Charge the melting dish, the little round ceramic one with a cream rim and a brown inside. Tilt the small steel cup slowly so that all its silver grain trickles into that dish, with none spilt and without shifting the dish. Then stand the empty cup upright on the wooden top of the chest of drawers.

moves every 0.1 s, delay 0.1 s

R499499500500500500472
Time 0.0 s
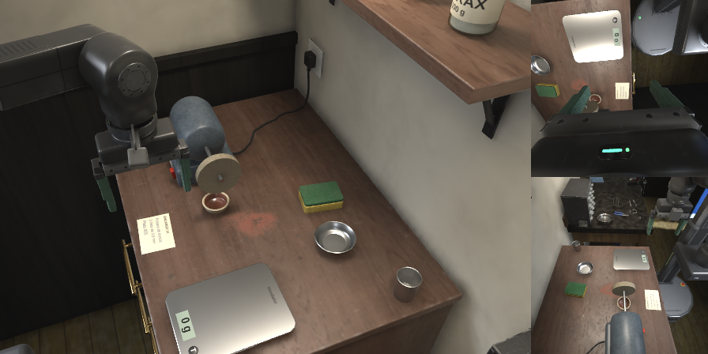C543 R452639387500600500407500463110e377559337

R501500499499501499500
R505501498497501497500
R511502496494503493500
R519503494491505488500
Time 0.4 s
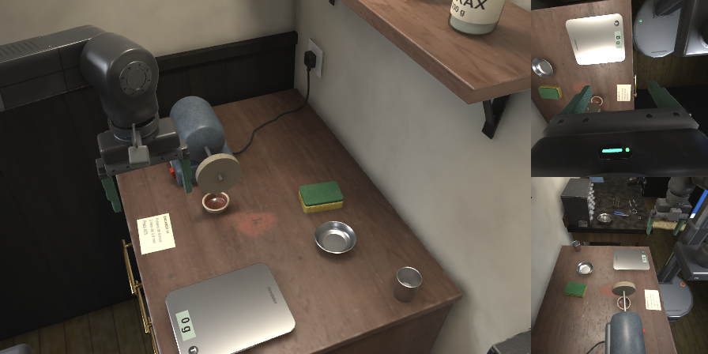C543 R454640387503600497407502464093e378559338

R528505492488505483500
R537507490484505479500
R542508489482504477500
R545508490482502476500
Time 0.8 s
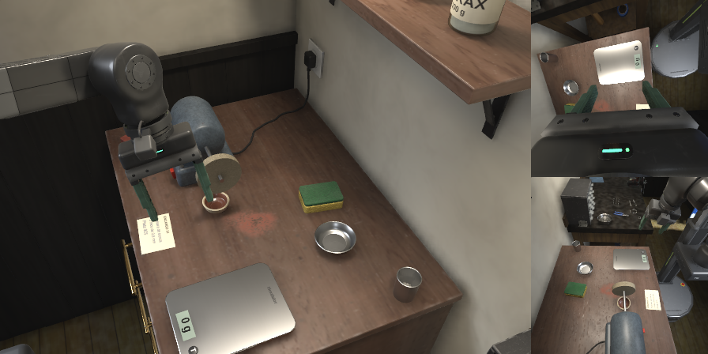C543 R468642383527593476407519469082e381560343

R545508491482499476500
R545508493482497476500
R545509494482494478500
R545510496482491480500
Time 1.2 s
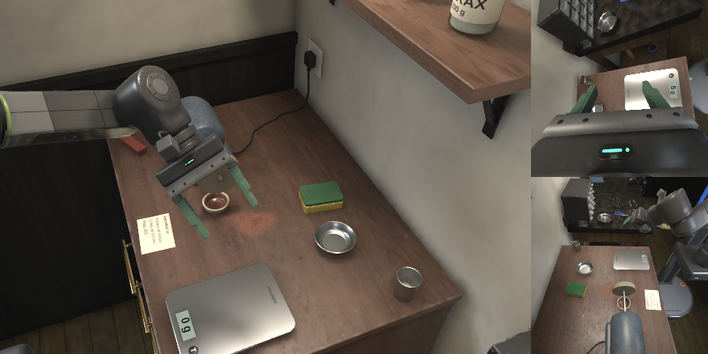C543 R488646380557569455418541459082e390564353

R545511498483488483500
R544513499484486485500
R543514500485485487500
R543516502485483490500
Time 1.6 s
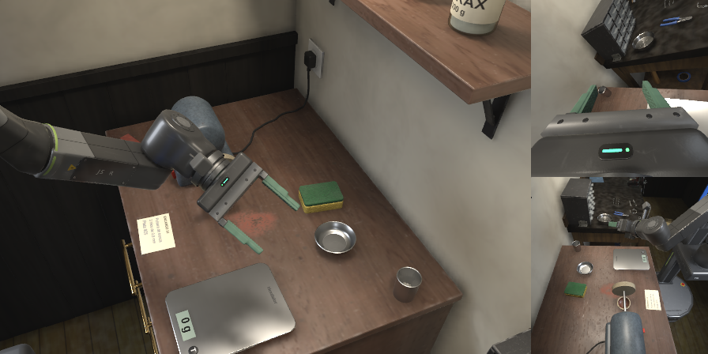C543 R507651379578542454438545436082e404570361

R543518503485481493500
R543521504485480495500
R544524505486479498500
R544528506486478501500
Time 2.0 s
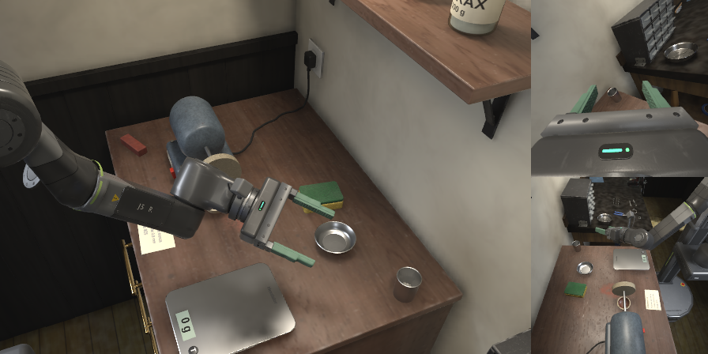C543 R526660381592525470463533413082e420578361

R543532507485478504500
R542536507486478506500
R538538506487480508500
R532539505488483509500
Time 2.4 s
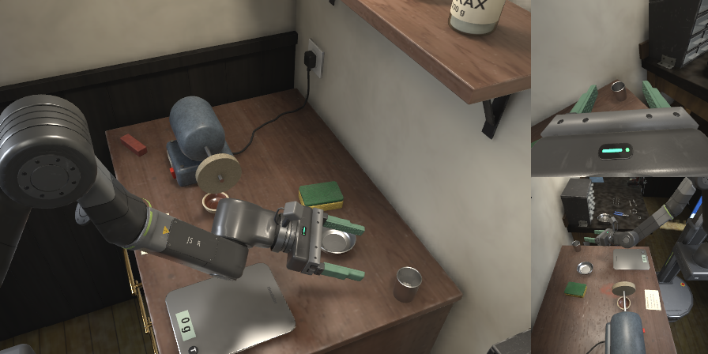C543 R542672385596527492488514402082e436588356

R524534505491487508500
R517528503495492505500
R511520501498496502500
R506513500
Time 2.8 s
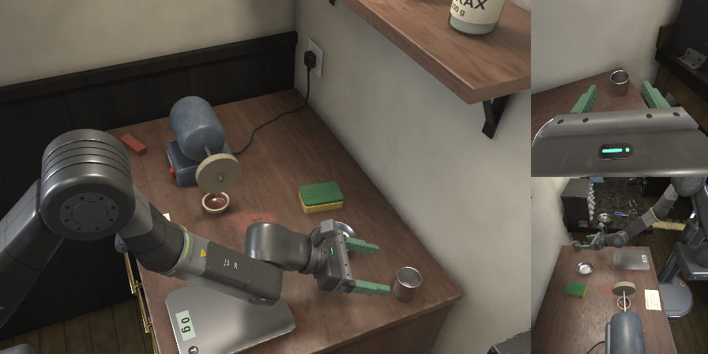C543 R554689387593537506506501400082e446598352

R502506500
R500501500
hold
hold
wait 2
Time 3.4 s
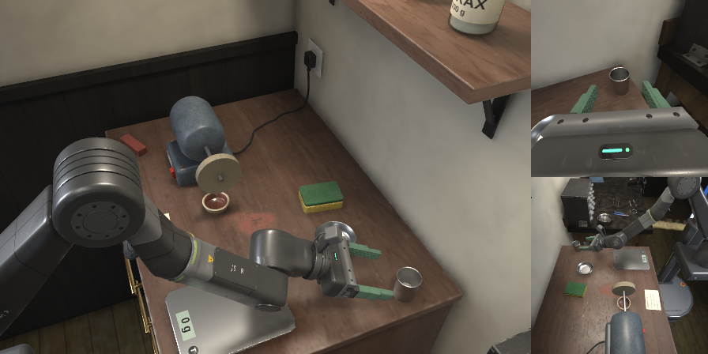C543 R556692387593537507507500400082e449601352

hold
R498499501
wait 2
R499498500
hold
R500500500
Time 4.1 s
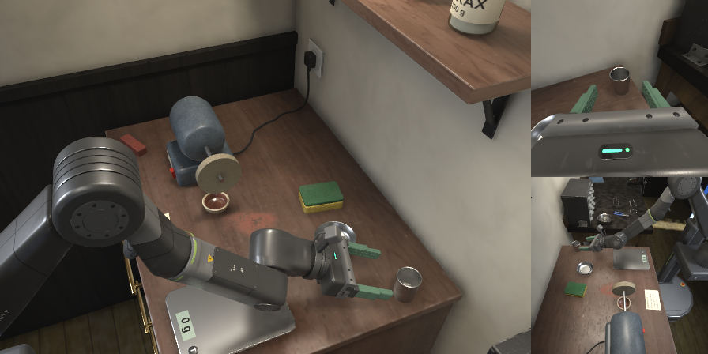C543 R555691387593537507507500400082e449601352

R502504500
R507509500
R513514501499500500500
R518518502
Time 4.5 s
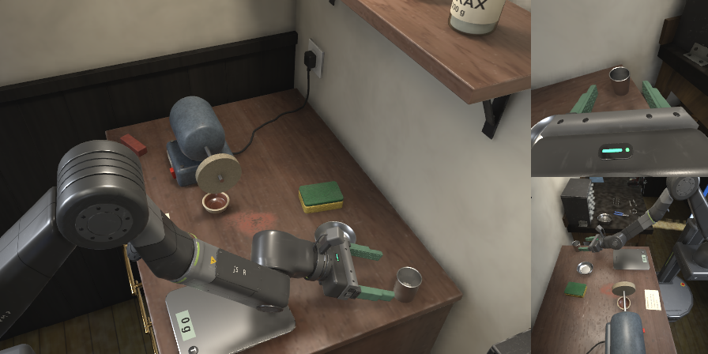C543 R557693387593537507507500400082e450603352

R520518502
R519516501
R516512501
R512508501
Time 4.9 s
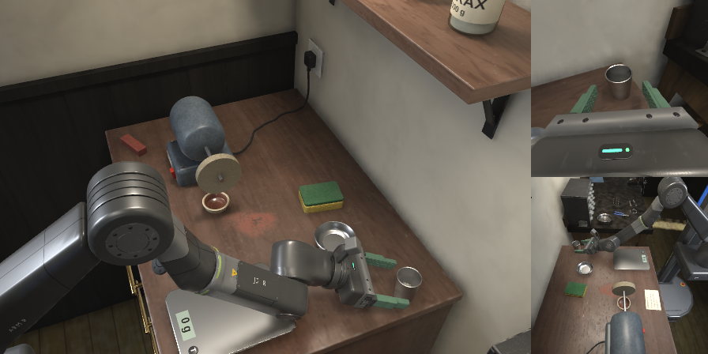C543 R566701387592538506507500400082e456612353

R508504501
R504502501
hold
hold
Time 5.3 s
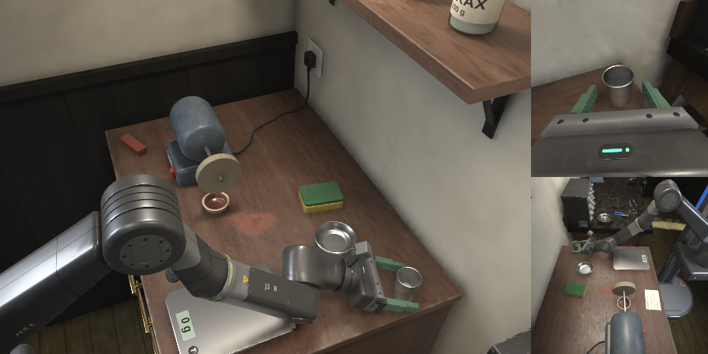C543 R570704388593537506507500400082e459617353

R499498500500500500460
R499499500500500500460
R499499500500500500460
hold
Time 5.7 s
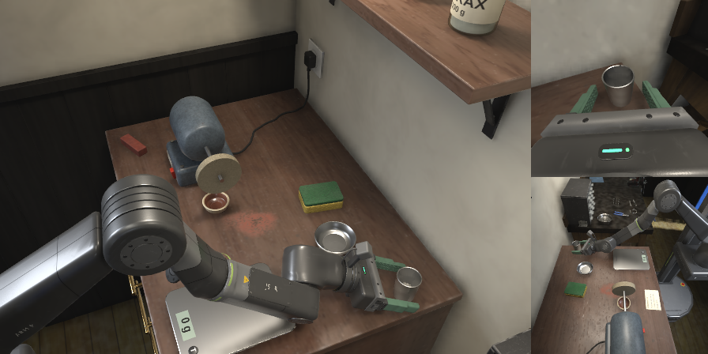C543 R570704388592538506507500400082e459617353

hold
R499499500500500500460
R499499501500500500460
R499499500500500500490
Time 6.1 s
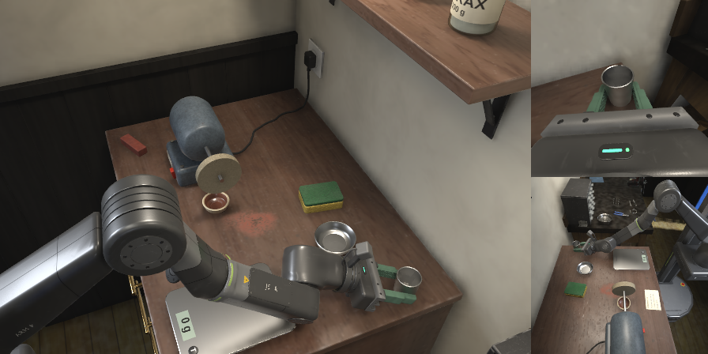C543 R570704388592538506507500400044e459617353

R499499500500500500490
R499499500500500500490
hold
hold
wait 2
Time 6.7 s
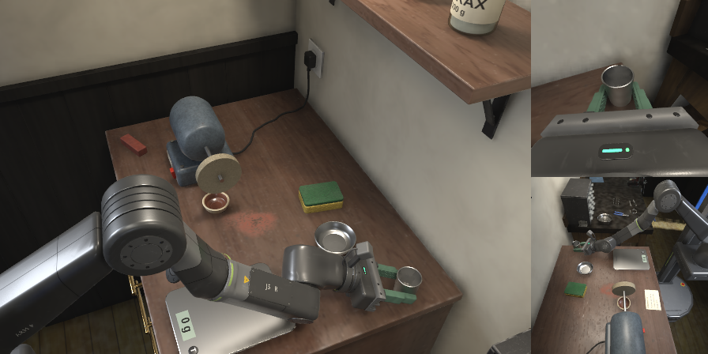C543 R570704388592538506507500400044e459617353

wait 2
R497495501500501499500
R494490501
R486485502
R477482503
R466481506501500500500
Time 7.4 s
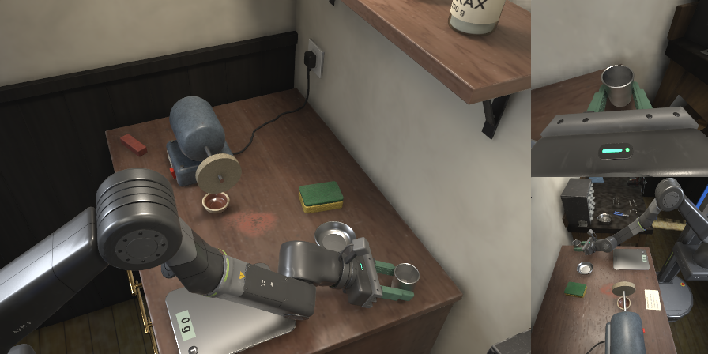C543 R568701388593537506506500400044e457613353

R458483508503500501500
R454486510505501502500
R454489511506501503500
R453492511507501503500
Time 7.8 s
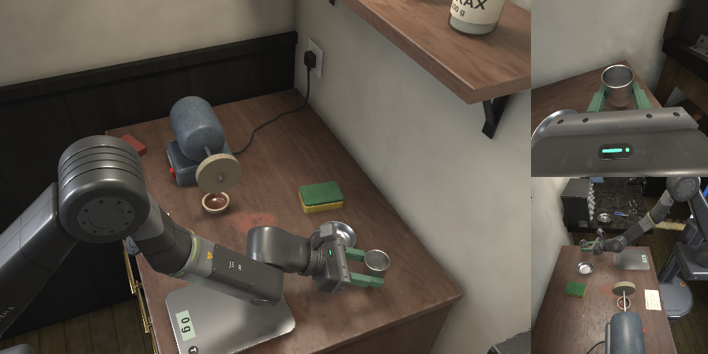C543 R554694391592538507506503400044e448601355

R453493512508500503500
R453494513509500504500
R453496513509501504500
R453497514510501504500
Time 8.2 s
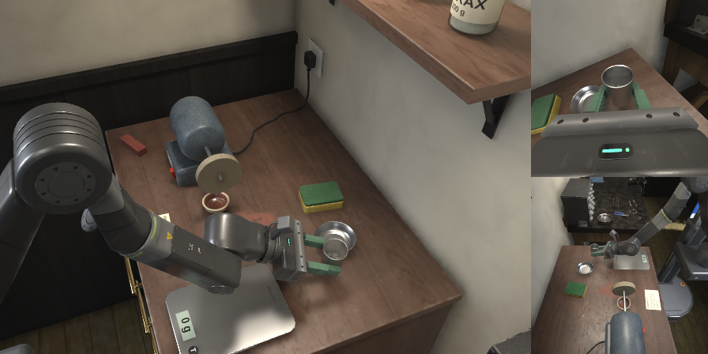C543 R531691396590542511505516401044e438591357

R454497515510501504500
R454498515510501505500
R454499516510501505500
R454500517511501504500
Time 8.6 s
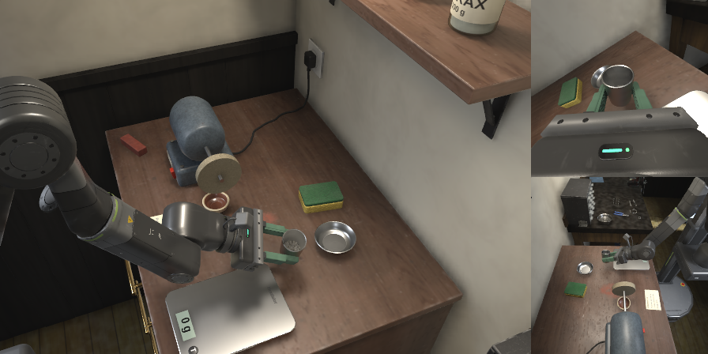C543 R511690402587546516502530405044e428583360

R454500518511500504500
R455501518511500504500
R455501519511501504500
R456502521511501504500
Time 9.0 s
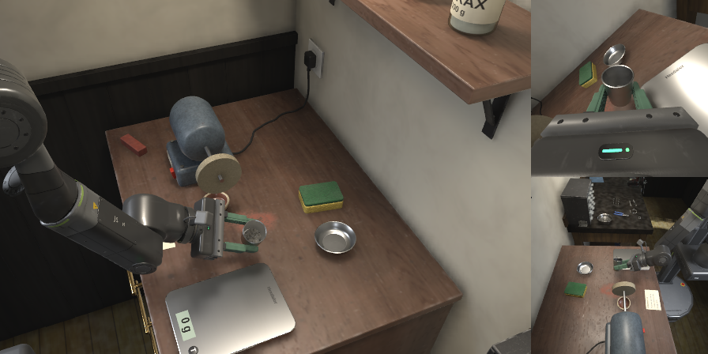C543 R491690410585548523498545411044e419579363

R457502522511500504500
R458502522511500505500
R458503523512501505500
R460503525513501505500
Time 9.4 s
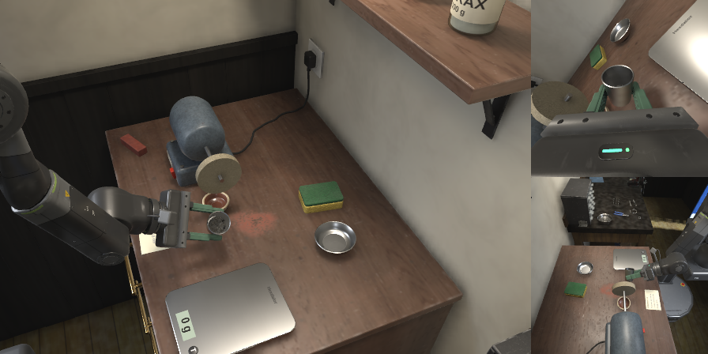C543 R473691419582549530494559420044e411577369

R463503527513501505500
R467503528513501505500
R471503530514501505500
R478502532515500505500
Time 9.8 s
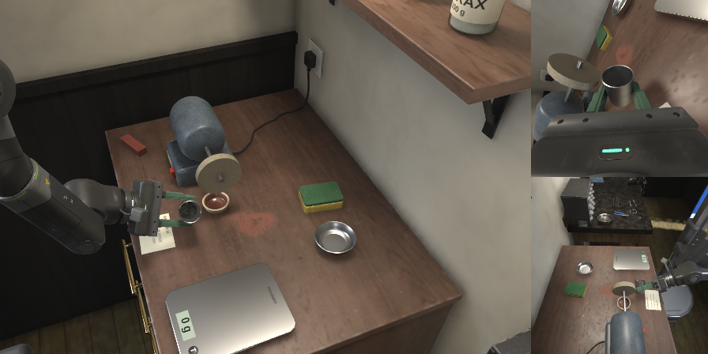C543 R458692429579549537488571431044e404578377

R485500532516500505500
R495498530515501505500
R503497527514501505500
R509496522512500504500
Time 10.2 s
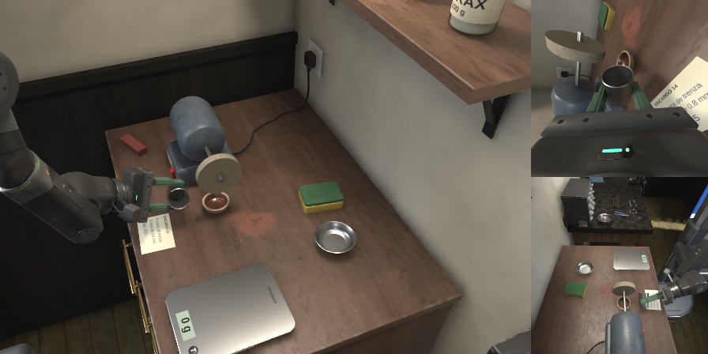C543 R450693443576545547481584449044e402581384

R511495517509500503500
R510495511506500502500
R506497506504500501500
R503498502
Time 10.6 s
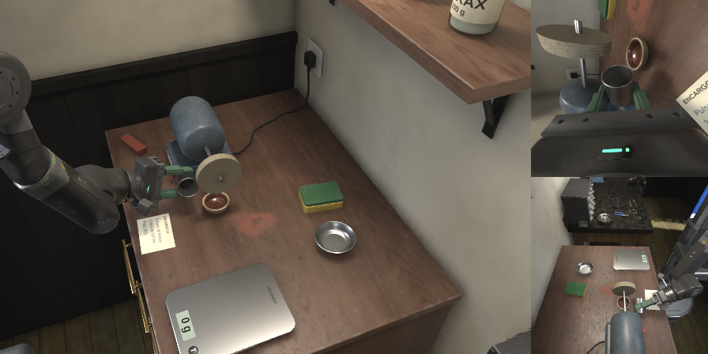C543 R454692452574542553476590463044e405583385

R501498500501500500500
hold
hold
hold
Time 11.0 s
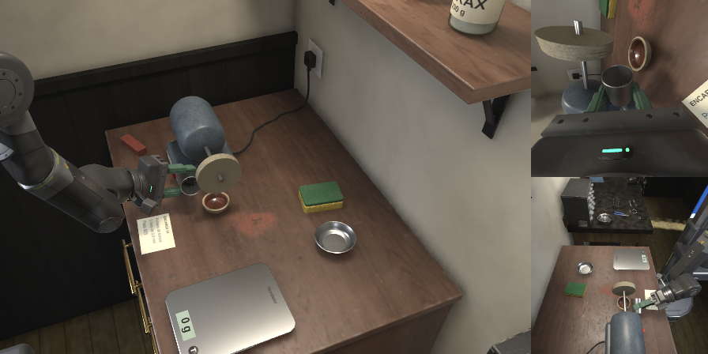C543 R456692453573541554475590465044e405584385

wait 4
R501500498502501500500
R502501499503502501500
R504501500505502501500
R505500501508503501500
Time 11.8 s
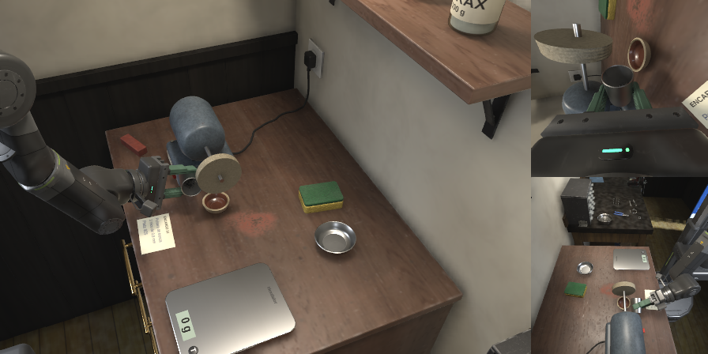C543 R456692453574540554474591468044e406584385

R507500501509504500500
R508499502509504500500
R509498502509504500500
R508498502509504499500
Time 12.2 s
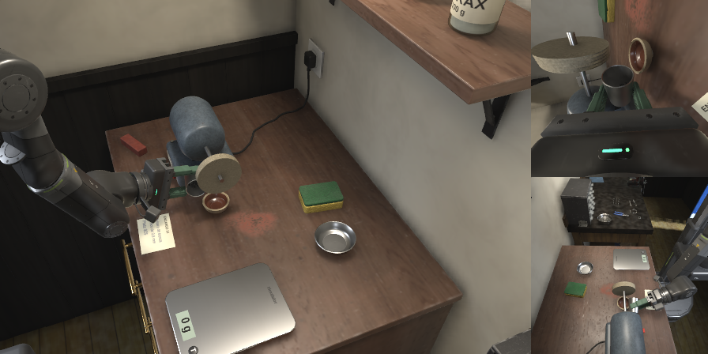C543 R459692454576534555472594480044e409587388

R508498502508503499500
R507498502508503499500
R507498502507503498500
R506499502507503498500
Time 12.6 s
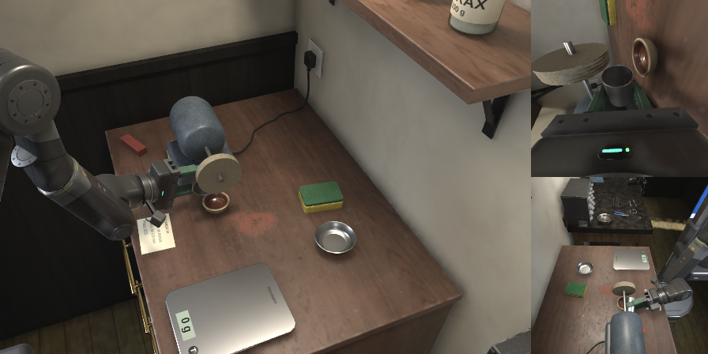C543 R463692455579527555472596494044e411591390

R507499502506502498500
R506499502506502498500
R505500501506502498500
R504500502505502498500
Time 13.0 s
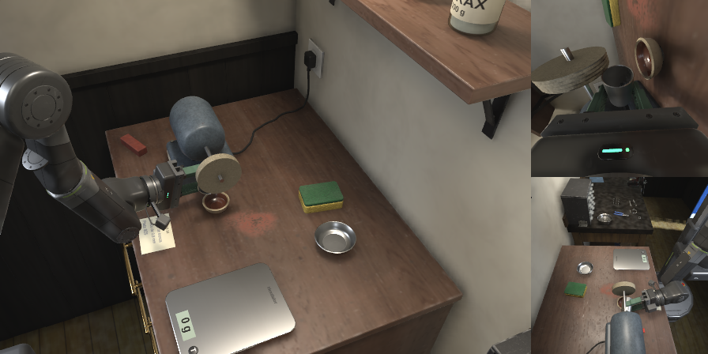C543 R466692456582520554475597503044e413595393

R504499501505501499500
R503499501505501500500
R503499500504501500500
R501499501503501500500
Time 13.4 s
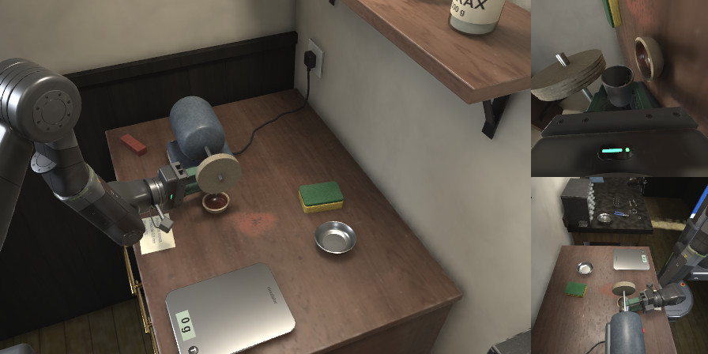C543 R468692457584514553476596512044e415598395

R500499500503501500500
R500500500503500501500
R500500499503500501500
R500499499503500501500
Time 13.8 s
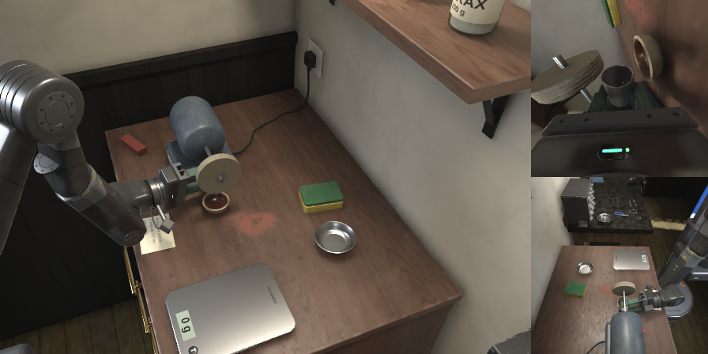C543 R469692458584512553476596516044e415599396

R499499499503500501500
R500499499503501501500
R500499500503501501500
R499498500503500501500
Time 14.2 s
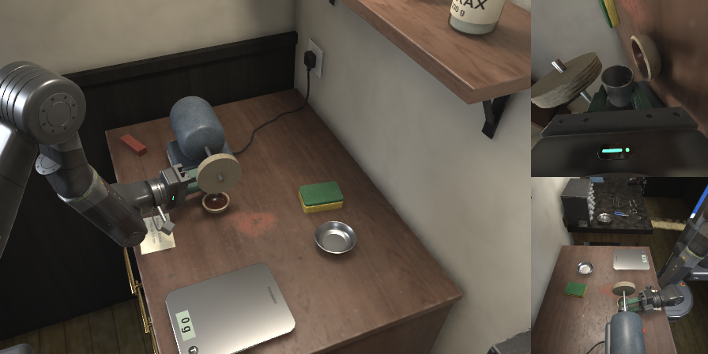C543 R469692458584511553474594521044e416599396

R500498499503500501500
R500499499502500501500
R500499499502500501500
R500499499503501502500
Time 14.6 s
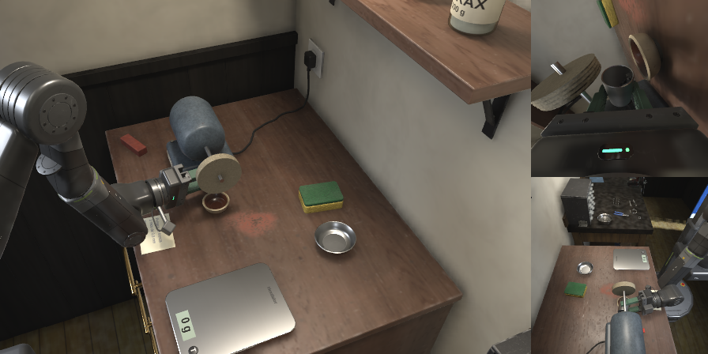C543 R469692458584511553473593524044e416600396

R500499499503501502500
R499499500503500501500
R500499499503500501500
R500499499503501501500
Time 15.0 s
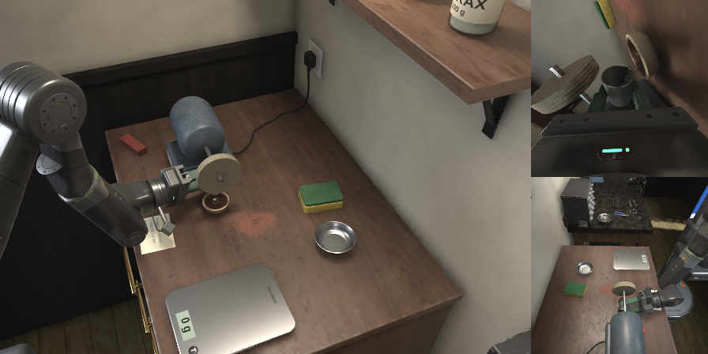C543 R469692458584511553471592528044e416600396

R500499499503501502500
hold
R500498499502500501500
R500498499503501502500
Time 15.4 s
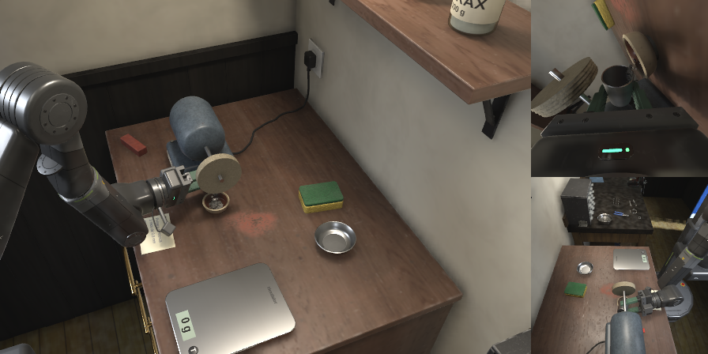C543 R470692458584511553469590532044e416600396

R500499499503501502500
R500499499503501502500
R501499498503501502500
R500499498503501502500
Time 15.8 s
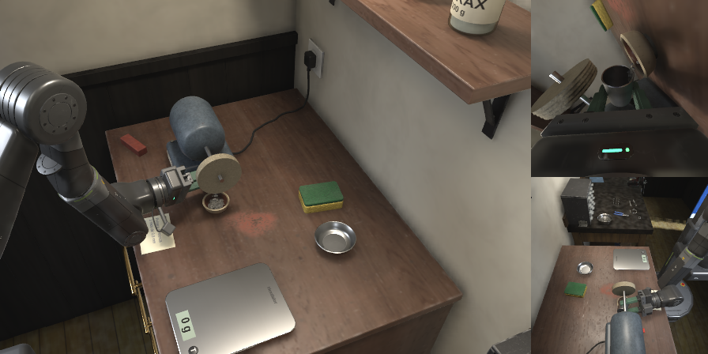C543 R470692458585511552467587536044e416600396

R500499498502501502500
R500499499502501502500
R500499499503501502500
R500499499503501502500
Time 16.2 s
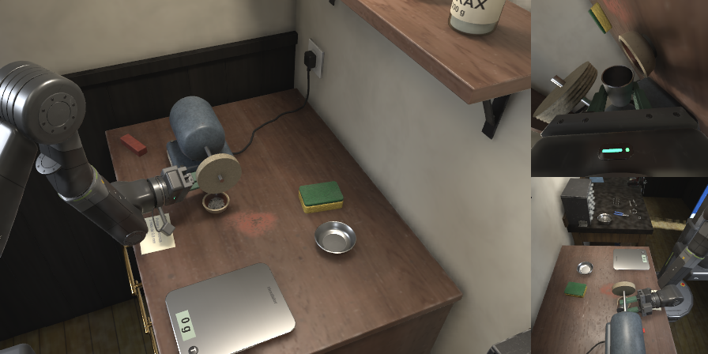C543 R470692458585512551465585540043e416599396

R500499499503502502500
R500499498503502502500
R500499498503501502500
R500498498503501502500
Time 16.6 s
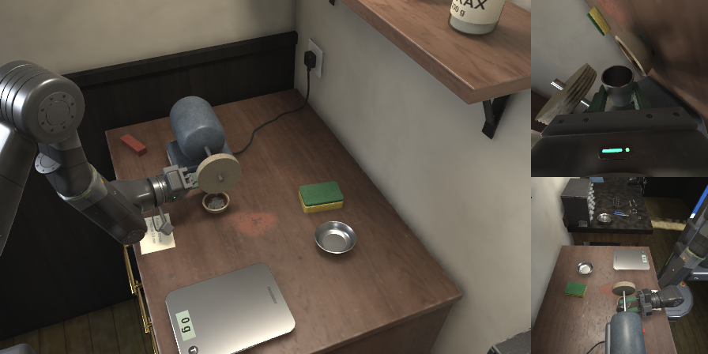C543 R471692458586512550463582544043e415599396

R500498498503502502500
R499499499503502502500
R500499499503502502500
R500499498503501502500
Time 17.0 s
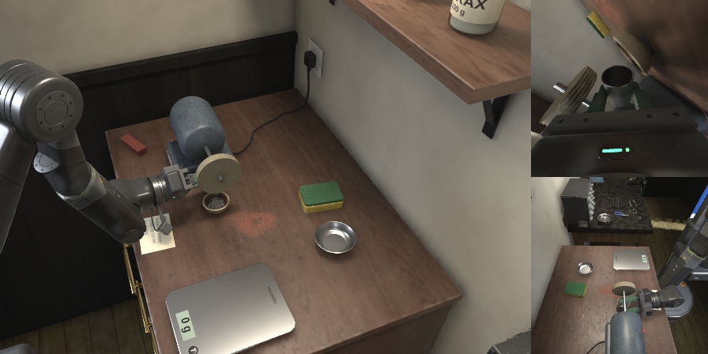C543 R471692457587513548461578549043e414599396

R500499498502501502500
R500499498502501502500
R499498499502501501500
R499498499501501501500
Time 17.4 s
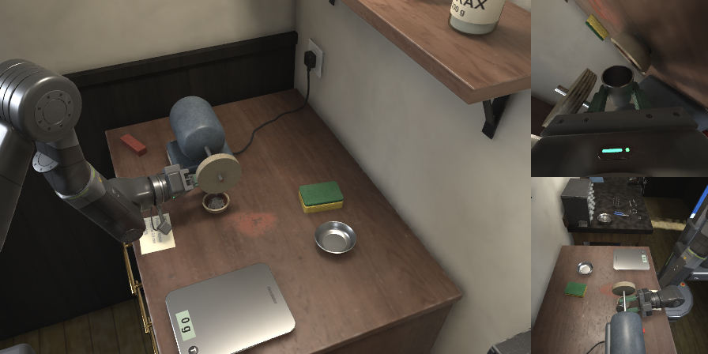C543 R471692457587514547460575552043e414599396

hold
hold
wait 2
R498499500498499499500
R495499500496497498500
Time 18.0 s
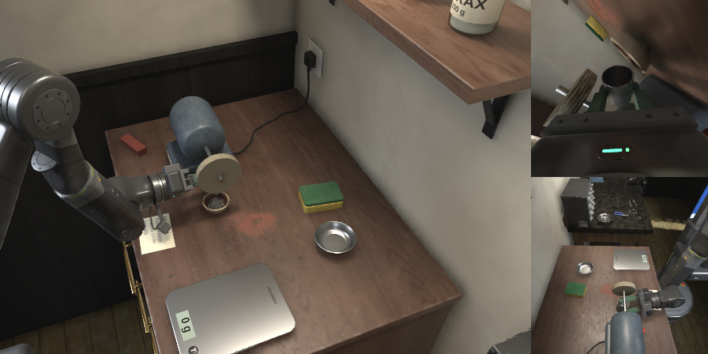C543 R471692457587514546460575553043e414598396

R494499501494496498500
R494499500492496497500
R493500500491495496500
R491500499490494495500
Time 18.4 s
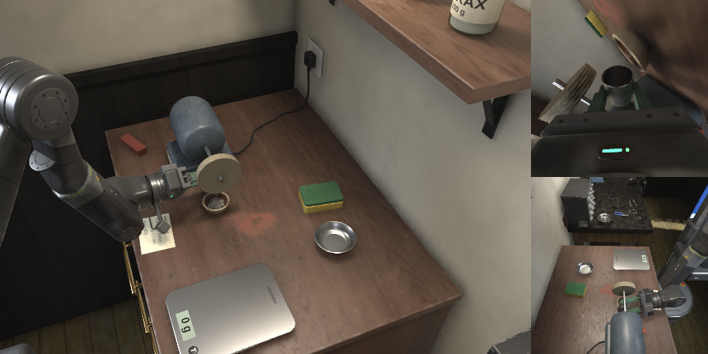C543 R469692458585516549460580544043e413597396

R491500498489494495500
R490500497487494495500
R489500496486493494500
R487500494485494494500
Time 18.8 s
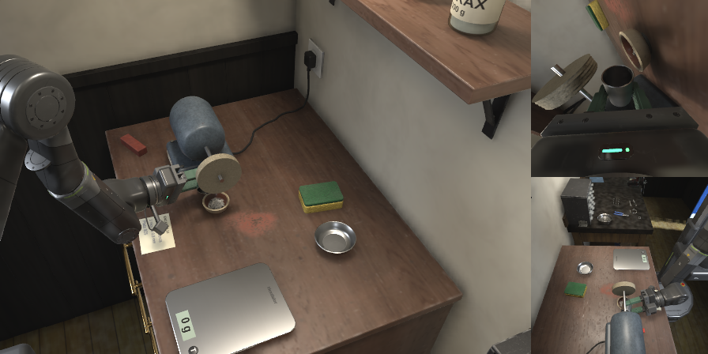C543 R465692457582519554463589526043e413595394

R486500493484494495500
R485501493483495496500
R486501492482495496500
R486501491481496496500
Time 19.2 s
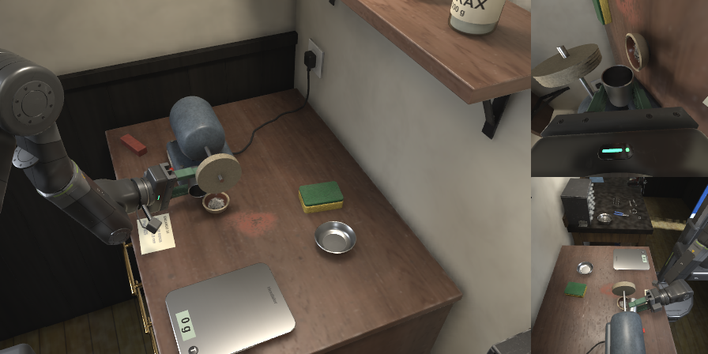C543 R460693455579526556469595500043e410591391

R487501490480496496500
R488501489480497495500
R490501488479497495500
R492501487478497495500
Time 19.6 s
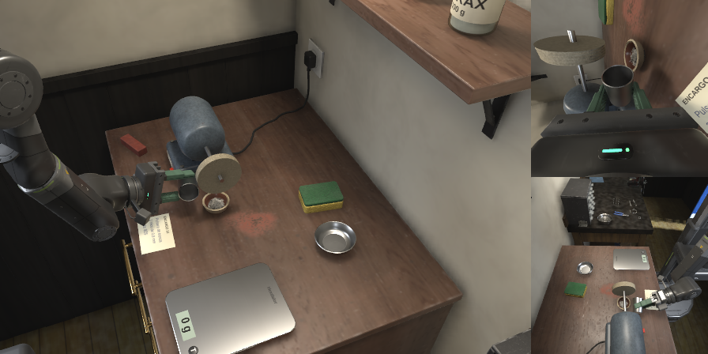C543 R455694451577535552475593474043e405586389

R494501485478497495500
R496502484477497494500
R499502483477497494500
R502501482477497493500
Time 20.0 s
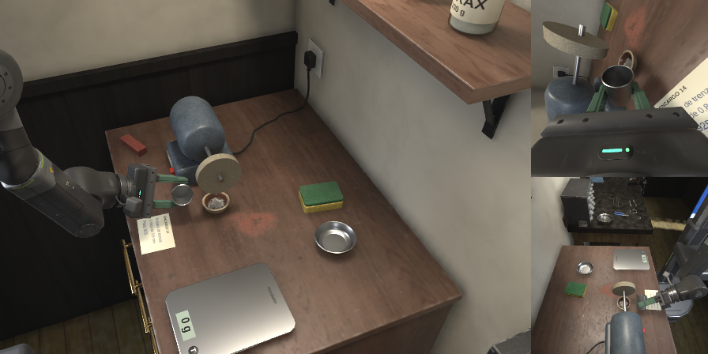C543 R452695445579546541485579440043e400583387

R504500480477496493500
R506501478477496492500
R509501476477496491500
R513502475477496491500
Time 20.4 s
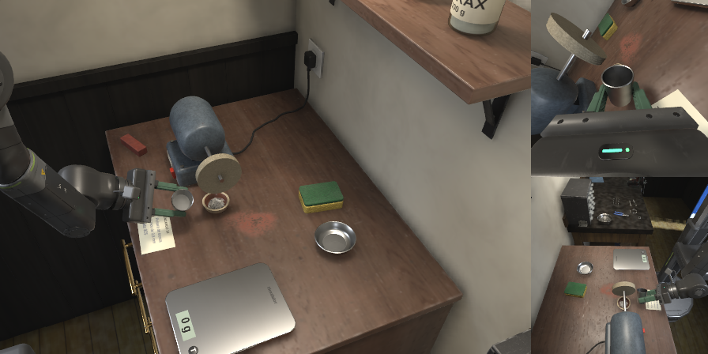C543 R454695437582550529496555417043e399582386

R517502474477496490500
R521503472477495489500
R523505472478495489500
R522510475482496491500
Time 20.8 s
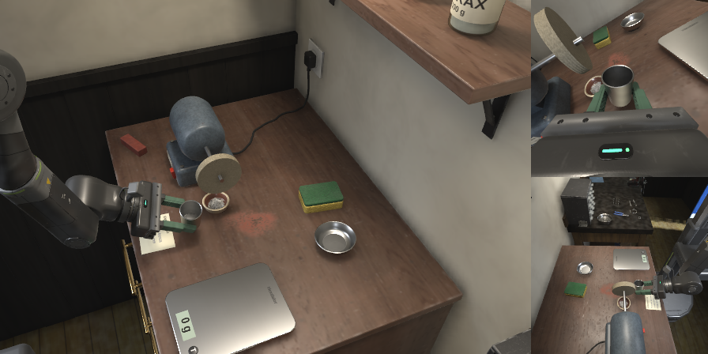C543 R460696427586546519507527404043e403584387

R518513481487497493500
R511513489493498496500
R505510495497499498500
R501506498
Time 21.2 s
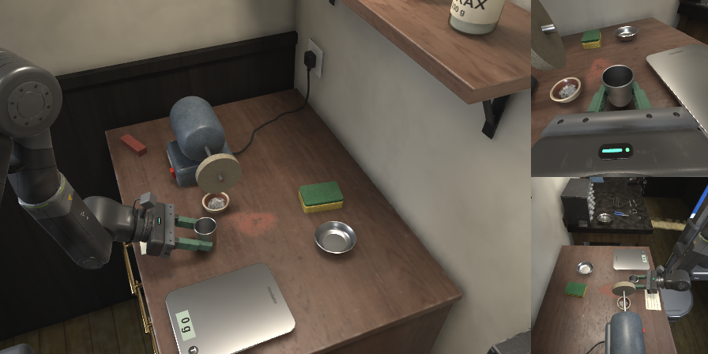C543 R469701418591540514514502401043e413590388

R500504499
hold
hold
R499500499500499500539
